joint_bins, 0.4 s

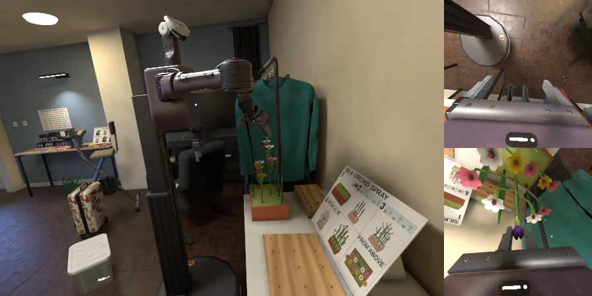R joints 90 35 -93 121 -63 -29 135, 469 -1 406, 48 32 -82, -56 83 0, 22. L joints 50 121 -134 137 -11 -28 74, 46 365 209, 0 0 -100, 0 100 0, 110. Torso joints 923. Base. Camera 310 -1070 614, -7 97 -24, 99 4 -10

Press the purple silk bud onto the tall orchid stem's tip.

126 128 127 127 131 126 125 0 128 128 128 128 128 128 128 255 128 128 128 128
